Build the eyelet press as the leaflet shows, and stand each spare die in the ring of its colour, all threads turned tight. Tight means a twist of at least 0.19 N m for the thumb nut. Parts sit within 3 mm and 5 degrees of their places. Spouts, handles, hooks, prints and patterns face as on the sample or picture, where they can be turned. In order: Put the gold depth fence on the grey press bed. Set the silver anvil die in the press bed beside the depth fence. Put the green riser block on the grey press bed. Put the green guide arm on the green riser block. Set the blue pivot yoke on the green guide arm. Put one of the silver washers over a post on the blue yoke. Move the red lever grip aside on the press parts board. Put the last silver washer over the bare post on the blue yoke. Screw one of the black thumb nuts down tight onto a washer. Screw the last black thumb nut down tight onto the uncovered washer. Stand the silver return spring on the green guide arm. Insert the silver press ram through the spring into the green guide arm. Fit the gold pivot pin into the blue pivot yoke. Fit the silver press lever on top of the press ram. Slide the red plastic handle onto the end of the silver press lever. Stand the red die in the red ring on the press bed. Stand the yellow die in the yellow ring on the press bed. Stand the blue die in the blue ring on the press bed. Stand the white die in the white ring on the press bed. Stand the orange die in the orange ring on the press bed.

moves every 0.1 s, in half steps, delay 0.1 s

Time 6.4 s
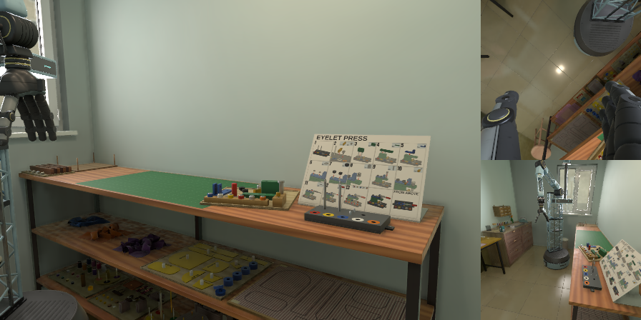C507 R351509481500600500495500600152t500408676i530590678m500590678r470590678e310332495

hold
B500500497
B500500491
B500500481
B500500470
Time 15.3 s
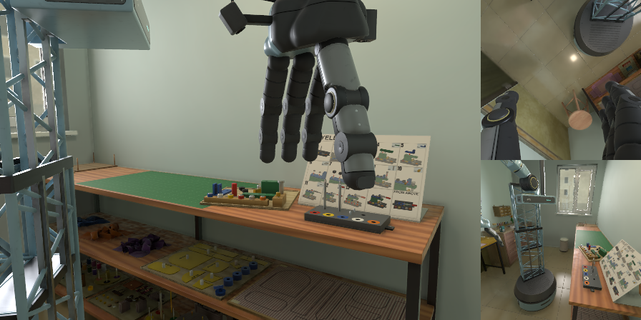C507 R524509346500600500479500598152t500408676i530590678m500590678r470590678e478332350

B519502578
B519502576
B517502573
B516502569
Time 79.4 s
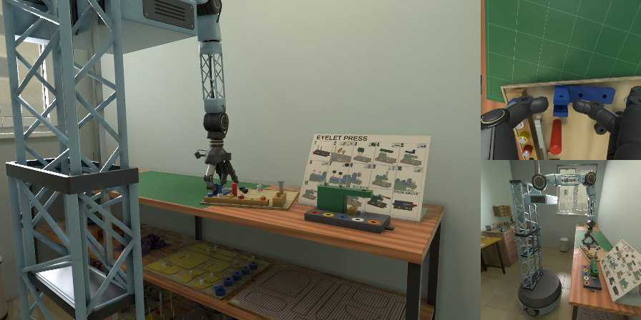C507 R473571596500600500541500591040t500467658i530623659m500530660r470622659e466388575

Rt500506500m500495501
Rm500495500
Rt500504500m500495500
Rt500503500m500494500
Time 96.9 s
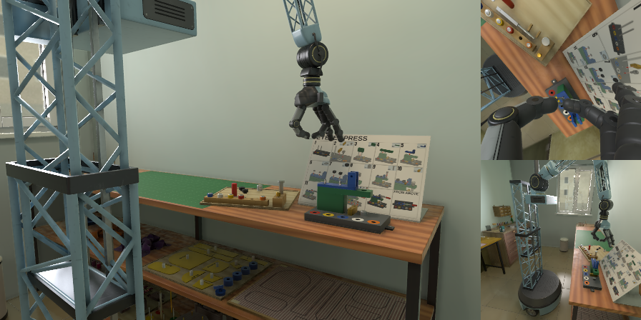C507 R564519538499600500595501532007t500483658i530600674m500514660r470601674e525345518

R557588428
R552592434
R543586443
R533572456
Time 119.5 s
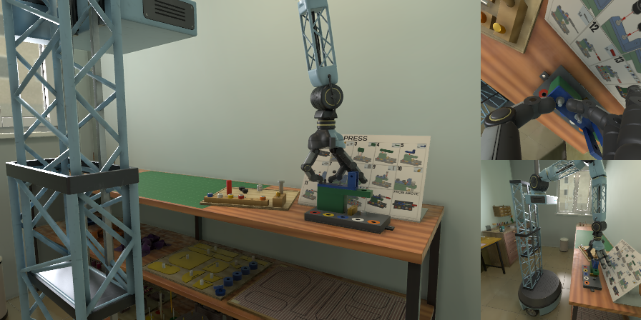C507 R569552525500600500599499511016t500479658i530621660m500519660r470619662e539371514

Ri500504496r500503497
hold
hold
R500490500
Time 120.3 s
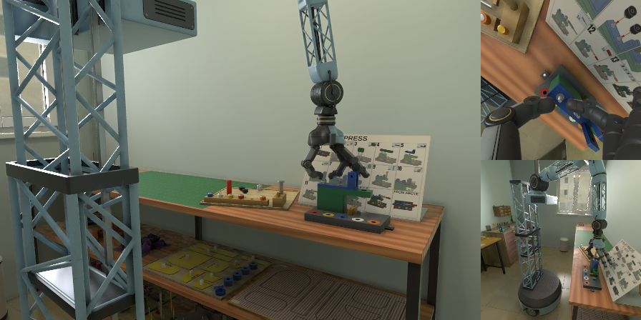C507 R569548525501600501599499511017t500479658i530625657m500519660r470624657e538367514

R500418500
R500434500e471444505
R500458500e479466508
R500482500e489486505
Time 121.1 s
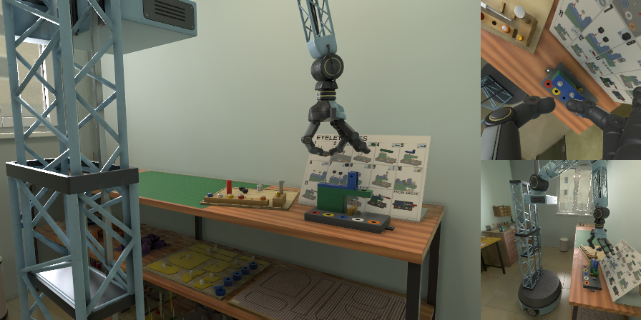C507 R569529525501600501599499512017t500479658i530625657m500519660r470624657e531351513

Rt500492508m500509507
R500500500t500473518m500530518
Rt500447520m500548519
Rt500440512m500555511
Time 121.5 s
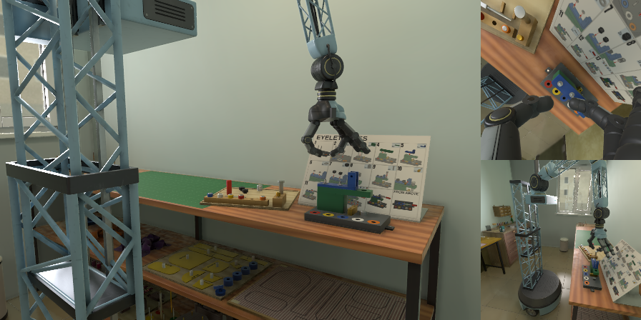C507 R569530525500600500599499512035t500471666i530625657m500529669r470624657e531351513

hold
Rt500476497m500525497
Rt500489496
hold
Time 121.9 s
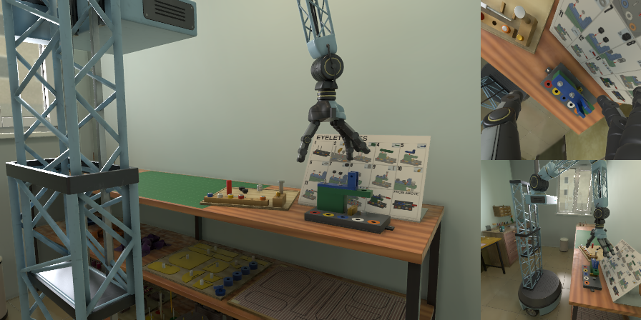C507 R569530526500600500599499512151t500412678i530625657m500587679r470624657e531351513

R500498500
R498494504
R493488509t500501500m500499500
R484480520500502500500t500505500m500495500
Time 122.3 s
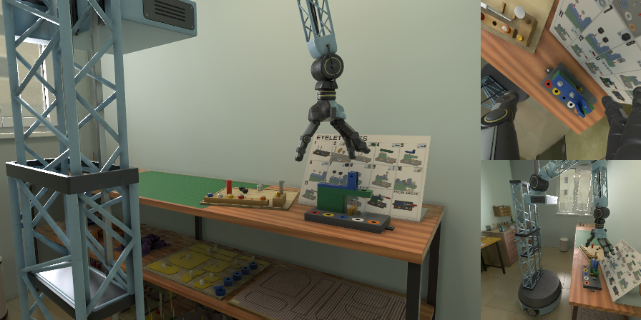C507 R569529526500600500599499511152t500409676i530625657m500590678r470624657e531351513

R474476531500504500500t500508500m500492500
R465476544500506498500t500510500m500490500
R457480553500506498500t500510499m500490499
R455484557498506500500t500509499m500490499
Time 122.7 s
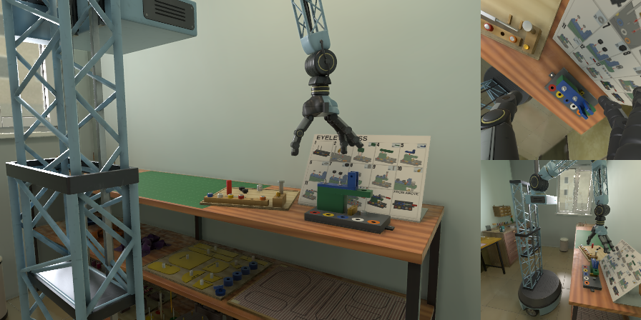C507 R564525532501600501600499509141t500416676i530625657m500581679r470624657e526346518

R455488557498506500500t500507499m500490499
R453492561500506500500t500506500m500490500
R453494561500508500500t500506500m500490500
R453496559500508500500t500507500m500489500
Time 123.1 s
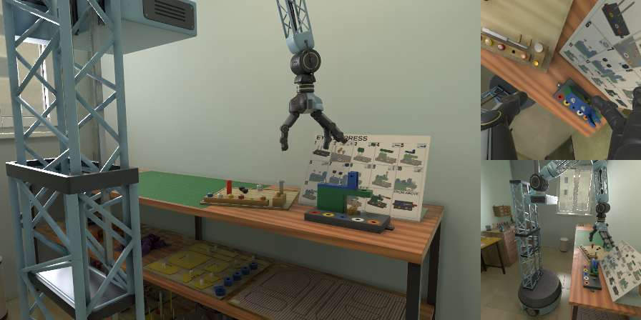C507 R553522546502600500600498503117t500427676i530625657m500567678r470624657e513344531

R453498561500506500500t500508500m500488500
R451500561500506500500t500508500m500488500
R453500561500506500500t500509500m500488500
R453500561500506500500t500509500m500489500
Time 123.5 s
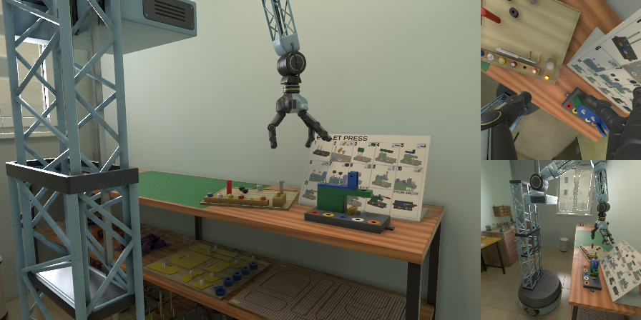C507 R543521558502600500600498498095t500435676i530625657m500553678r470624657e503344541

R453500561500506500500t500509500m500489500
R451500561500508498500t500509500m500488500
R451500561500508498500t500509500m500488500
R451500561500506500500t500509500m500495500
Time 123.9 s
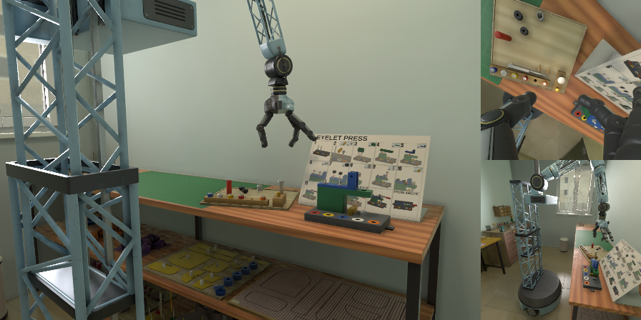C507 R533522571502600500600498493072t500444676i530625657m500540678r470624657e491345550

R453500561500506500500t500510500m500495500
R453500561500506500500t500511500m500496500
R453502561500506498500t500512500
R455508557500508498500t500512500m500498500
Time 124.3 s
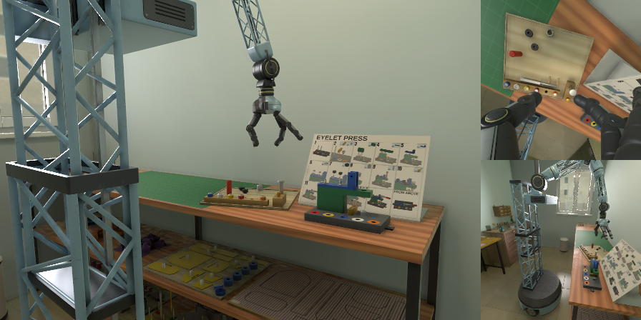C507 R524522582502600499599498489056t500454676i530625657m500534678r470624657e482347555

R458518551500508500500t500502499i500499501m500495499r500499501
R467532544500506500500t500501500i500500501m500500501r500501500
R471546537500506500500t500502500m500501500
R474558533502506500500t500502500m500499500r500499500
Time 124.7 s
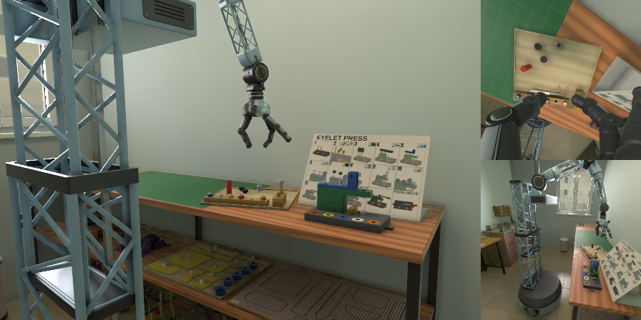C507 R515527594503600499598497483046t500461676i530625657m500531678r470625656e471355564

R476566529502506498500t500505499i500496503m500494498r500496503
R477568527500506498500t500502500i500501499m500501500r500501499
R477568527500508500500t500503500i500503497r500503497
R478568530502508500500i500505496r500503497
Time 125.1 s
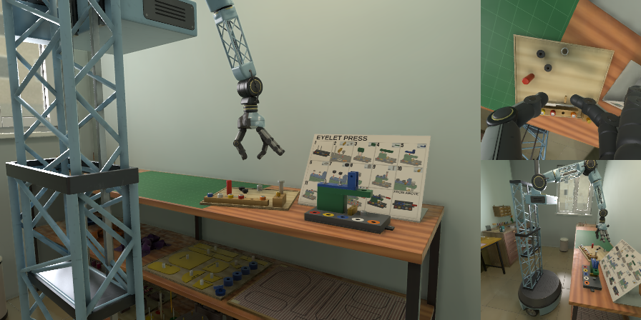C507 R510539600503600498598496479040t500465675i530620661m500528677r470619662e469365569

R479568528502506498500t500501500i500504496r500505496
R479568528500506498500
R479566526500506498500i500501499r500508493
R481564522502506500500r500505496
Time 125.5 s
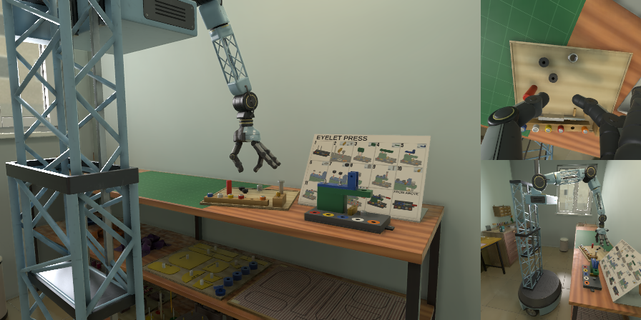C507 R505555607504600498596496473042t500466676i530625657m500532678r470622660e463384575

R488558515502504500500
R493544507
R496528504
R498512502
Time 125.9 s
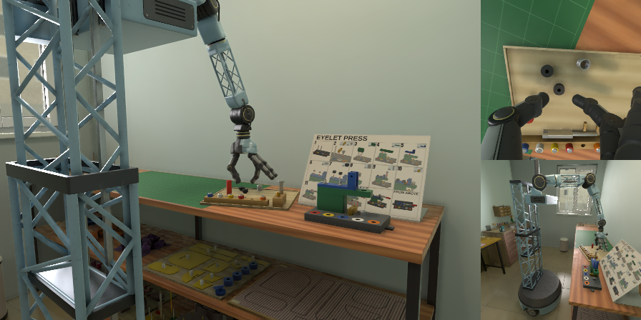C507 R503565609503600498596496471042t500466676i530625657m500532678r470625657e463392576

hold
hold
hold
R500506500
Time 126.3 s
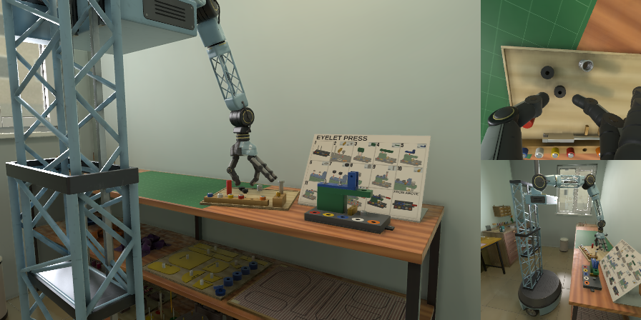C507 R503567610504600498596496471042t500466676i530625657m500532678r470625656e463393576

R500514500r500499500
R500524500500502500500
R500530500
R500526500r500501500
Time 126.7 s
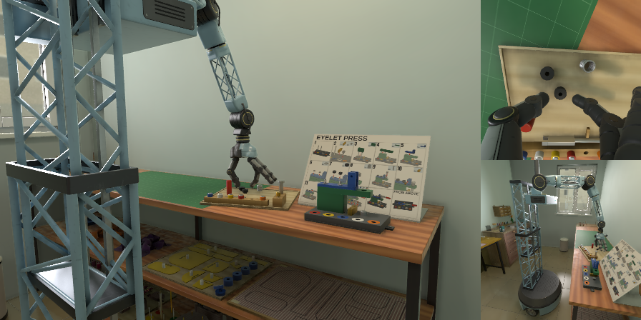C507 R503570610504600498595496470042t500466676i530625657m500532678r470624657e463396576

R500516500t500501500m500499500
R502508500t500504500m500495500
hold
R500502500t500504500m500495500
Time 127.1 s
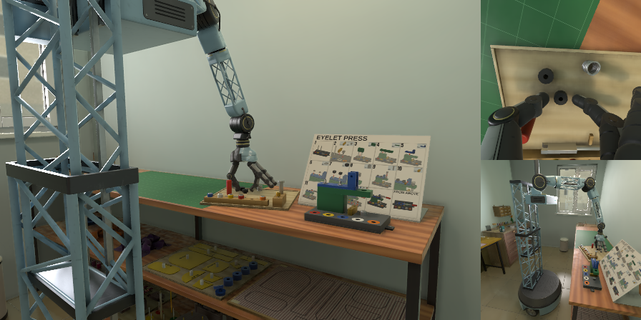C507 R503574610504600498595496470040t500467676i530625657m500531678r470625656e463400576

R500502500t500504500m500495500
Rt500504500m500495500
R500502498t500504500m500495500
Rt500504500m500495500
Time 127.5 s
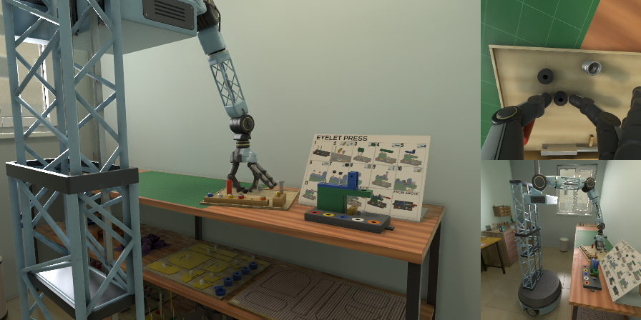C507 R503574610504600498595496470028t500472675i530625657m500524678r470625657e464401576

Rt500504500m500495500
Rt500500501m500499500
Rt500504499i500497502m500493497r500498501
Rt500508497i500493506m500486495r500494505
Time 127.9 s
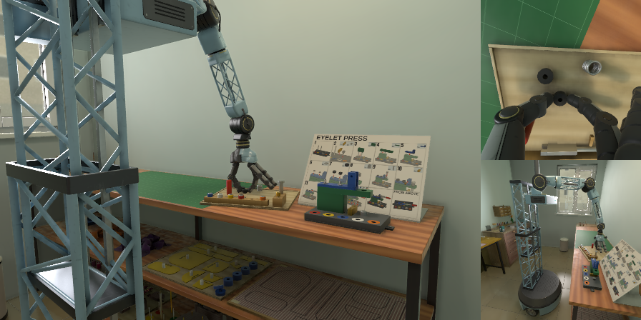C507 R503574610504600498595496470024t500474676i530625657m500521678r470625657e464401576

R502492500t500511496i500493506m500483493r500491507
R502480500500498500500i500492506m500485494r500492506
R507458495500494500500t500511496i500492506m500484494r500495504
R512438485500486500500i500492506r500498501
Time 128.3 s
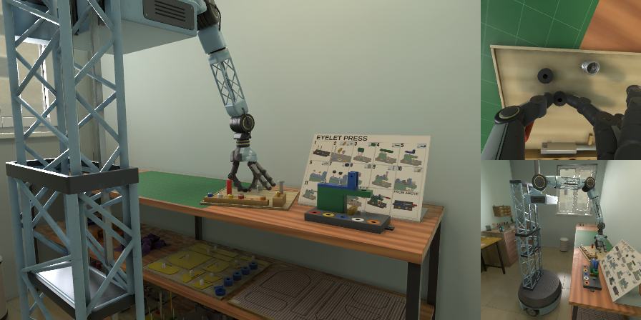C507 R503572610504600499596496471021t500475675i530616664m500519677r470610669e464396576

R523412475500476500500i500492505
R531398463500468500500i500492505r500499500
R537388458500460500500i500492505
R540386452498456500500i500492505
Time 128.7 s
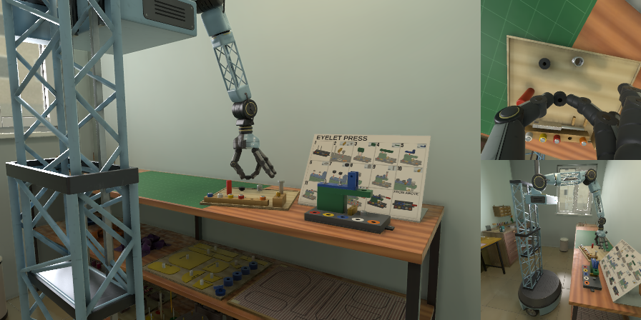C507 R508553604504600500599496490020t500475675i530606671m500519677r470603673e472375571

R542386449498454500500
R545394445498454502500
R554414436498454502500
R563438425498454502500
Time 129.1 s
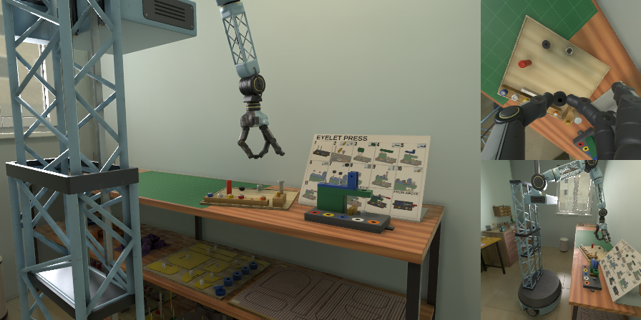C507 R517530593504600502597495523020t500475675i530599675m500519677r470602674e483352558

R573466414498454502500
R580486405498454500500
R584498399498454500500
R584500399500456502500
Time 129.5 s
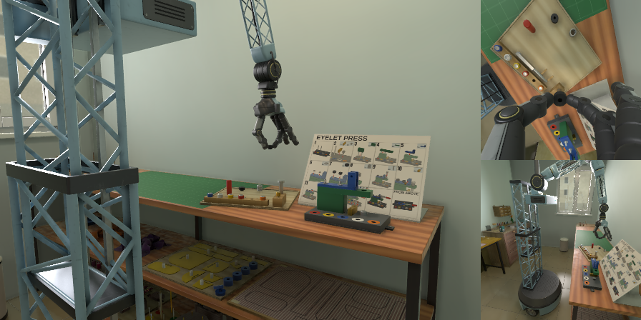C507 R532524575504600502583495555020t500475675i530599675m500519677r470602674e502346542

R585498397500456502500
R585498397500456500500
R584500399500456500500
R582504399500454500500
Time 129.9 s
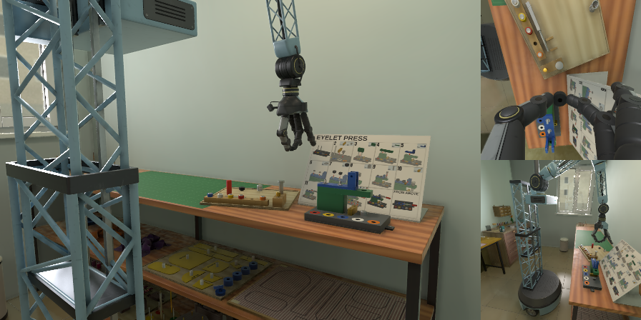C507 R550523553503600503561496579020t500475675i530599675m500519677r470602674e522345522

R582516401498454500500
R578528403500456500500
R573544410500456500500
R568556415500458500500
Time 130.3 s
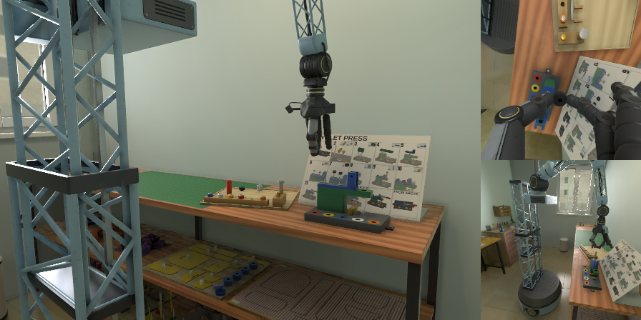C507 R565526535501600504535496594020t500475675i530599675m500519677r470602674e534348506

R559560430500464500500
R545556445500472500500
R526542467500482498500
R512526483500492498500
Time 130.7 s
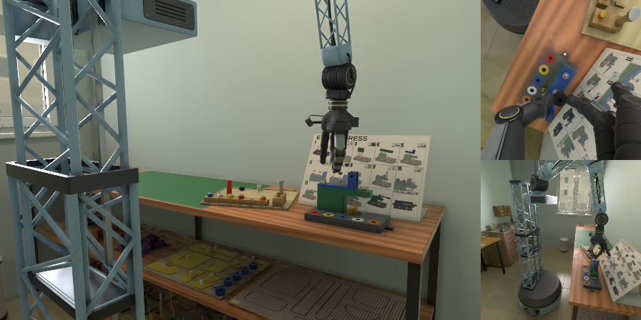C507 R577538520499600504509496600020t500475675i530599675m500519677r470602674e546361489

R502512496
hold
hold
hold
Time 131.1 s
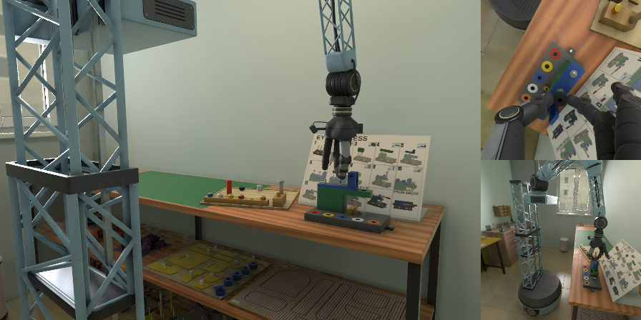C507 R579542518500600504505496600020t500475675i530599675m500519677r470602674e548364488

hold
R500502500500498500500
R500504502
R500504502500500502500
R500504502
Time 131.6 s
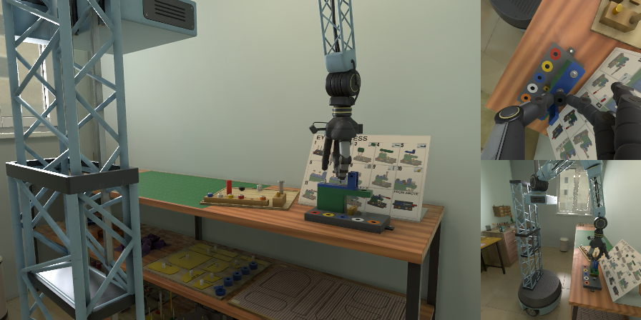C507 R579543518500600504504496600020t500475675i530599675m500519677r470602674e548365488

R500506500
R500510502
R500510502
R500510500
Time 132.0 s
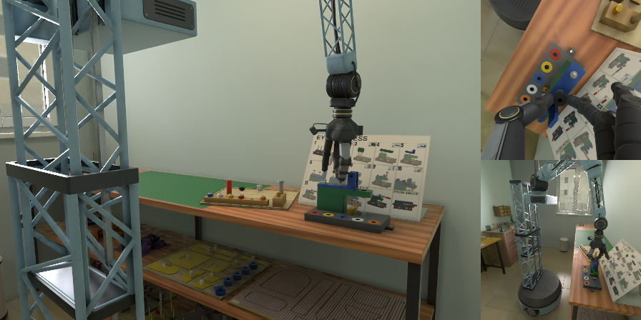C507 R579544519499600504505496600020t500475675i530599675m500519677r470602674e549367488

R502510500
R500512500
R500506500
hold
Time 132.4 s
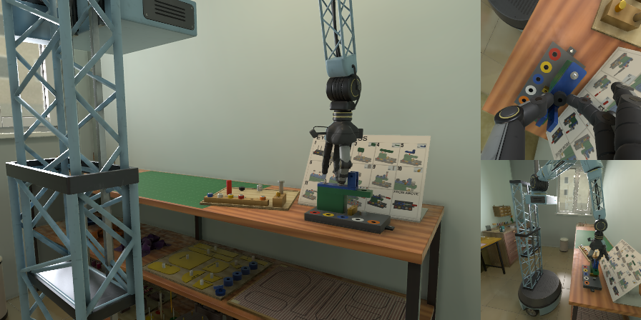C507 R579546519499600504505496600020t500475675i530599675m500519677r470602674e549368488

hold
R500500500500518500500
R500500500500538500500
R500500500500554500500
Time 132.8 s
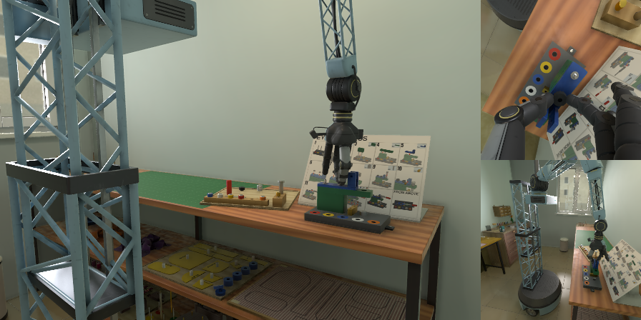C507 R579546518499600504509496599020t500475675i530599675m500519677r470602674e549368489

R500500500500558500500
R500498500500556500500
R500500500498548500500t500508497m500488496r500505497
R498502500496528502500t500503499m500496499r500502499
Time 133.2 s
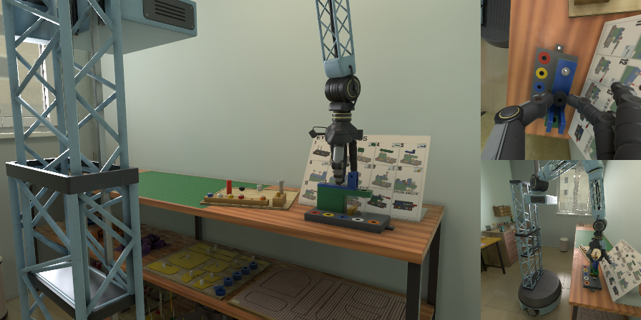C507 R579546518501600504547496588020t500475675i530599675m500519677r470602674e547368494

R496502498494510503500t500499500m500501500r500501500
R487504490r500499500
R482506484496500502500t500499500
R499506476t500498500m500498499
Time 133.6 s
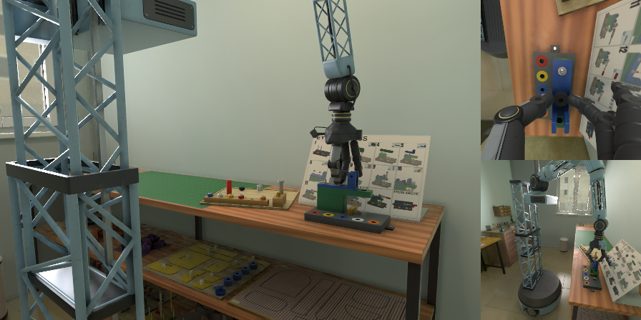C507 R578547518500600501559499581026t500475675i530599675m500525678r470601674e545367499

R523506475t500496500i500505497m500498499r500505497
R537506494t500495500m500497498
R532504522500498500500t500497500i500504498r500504498
R503500541i500508495m500501500r500508495
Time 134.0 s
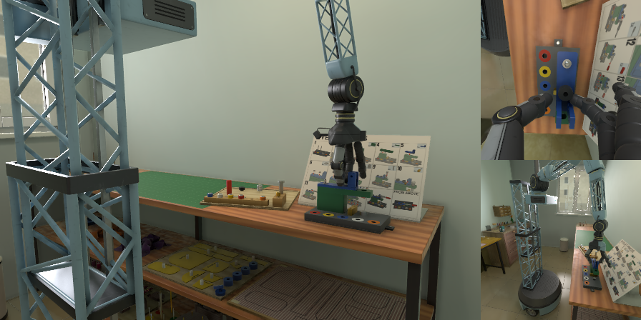C507 R583547516500600500559500581031t500471675i530603673m500525677r470605672e547370497

R471500539t500499501i500514491m500503501r500512491
R461498542i500513491r500511492
R463500540t500504500i500509493r500508493
R460502501t500506499
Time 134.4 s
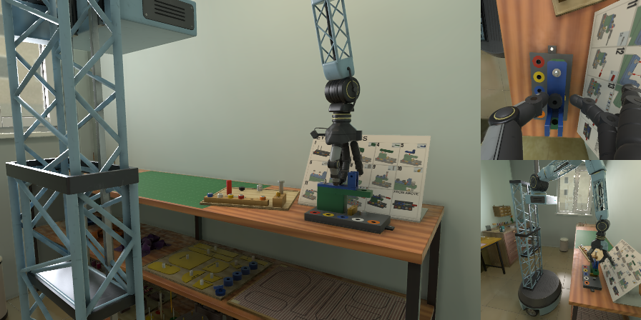C507 R579547522500600500558500581038t500465676i530616665m500527678r470615665e545369502

R459500453t500504499i500505496r500503498
R490498444t500501499i500509492r500504497
R526498465t500499500i500508493r500504497
R545502477r500503497
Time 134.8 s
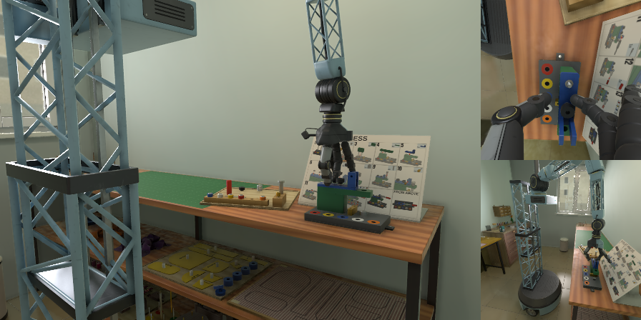C507 R573547517500600500558500582035t500470675i530619662m500529678r470621660e545367500

R549500476i500503497
R543500495m500496499
R533498526i500503497m500496499
R501500542i500503497m500499500
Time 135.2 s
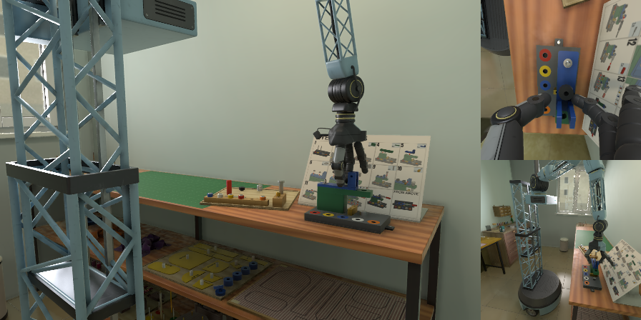C507 R582547514500600500558500582036t500470676i530618663m500529678r470623658e547369496

R473500541r500501499
R461500540
R463500540t500504499
R460502501t500506499i500506495
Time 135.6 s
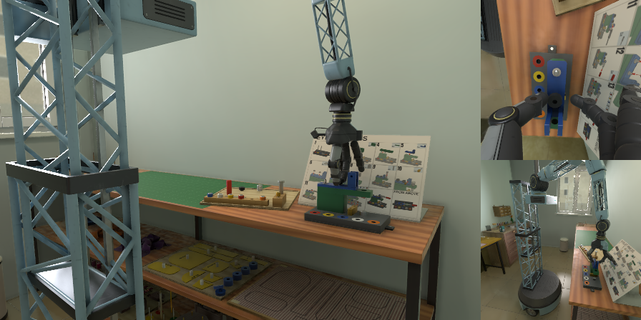C507 R578547523500600500558500582039t500466676i530615665m500528678r470624657e544369504

R459502455
R488498444t500501500
R526498465i500505496
R545500477i500505496
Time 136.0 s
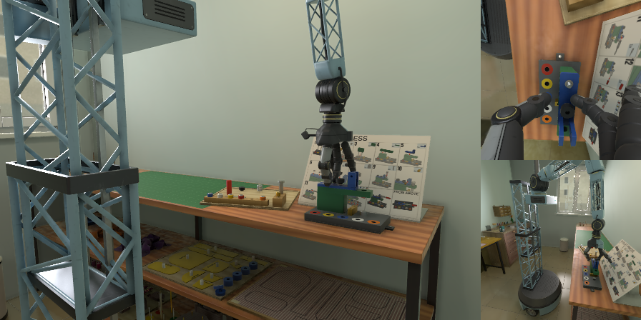C507 R573547517500600500558500582036t500470676i530618663m500530678r470624657e545367500

R547502475i500505496
R543500495i500505496m500496499
R533498526m500496499
R503500543m500499500
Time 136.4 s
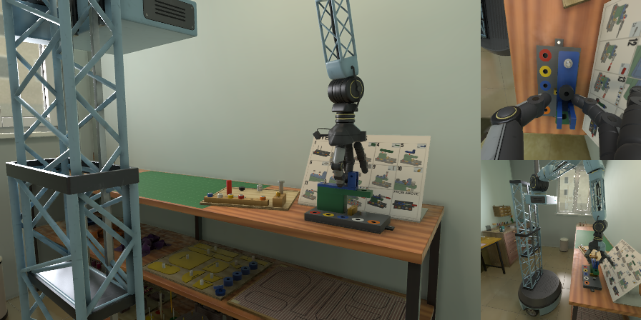C507 R583547515500600500558500582035t500470676i530623658m500529678r470624657e547370497

R473502541i500502498
R461500540
R461500540
R458502501t500505499
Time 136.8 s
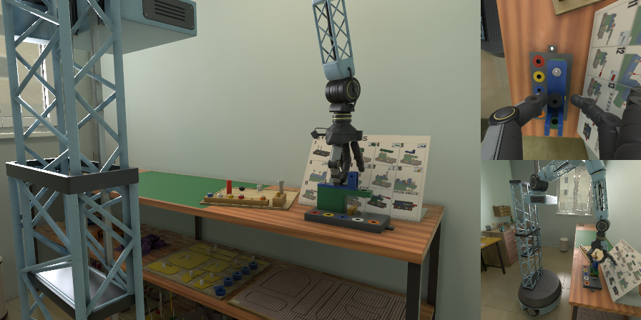C507 R578547523500600500558500582039t500466677i530623659m500528678r470624657e544369504

R459500455
R490498446t500501500
R526498465
R545502477
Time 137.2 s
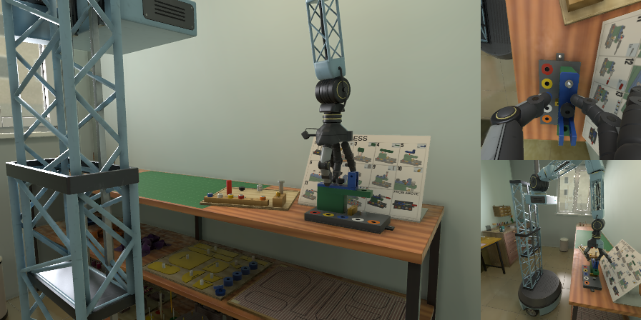C507 R573547518501600500558500582035t500469676i530623659m500528678r470624657e544367502

R549502476
R543500495m500496499
R533498526m500496499
R501500542m500499500
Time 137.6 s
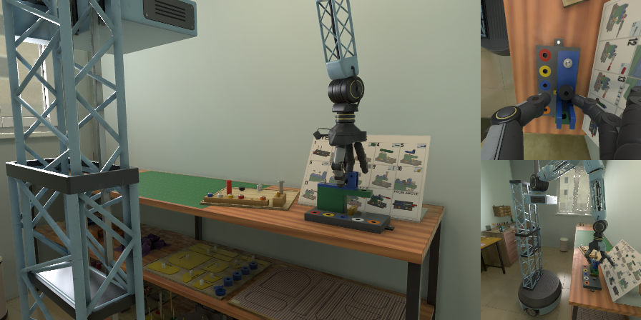C507 R583548515500600500558500582036t500469676i530623659m500529678r470624657e547370496

R473500541
R461500540
R463500540t500504499
R460502501t500506499
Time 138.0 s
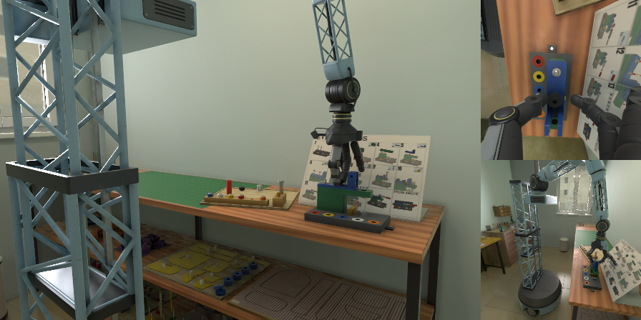C507 R578548523500600500558500582039t500466677i530623659m500528678r470624657e544369504

R459500455t500504499
R488498444t500501500
R526498465
R545500479
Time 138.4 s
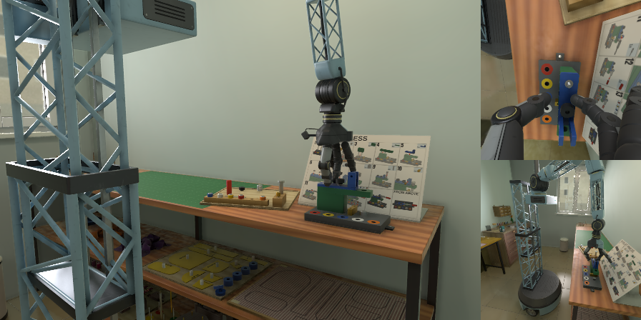C507 R573548518500600500558500582035t500470676i530623659m500528678r470625657e544367501

R547500477
R543500495m500496499
R533500524m500496499
R503502543m500499500
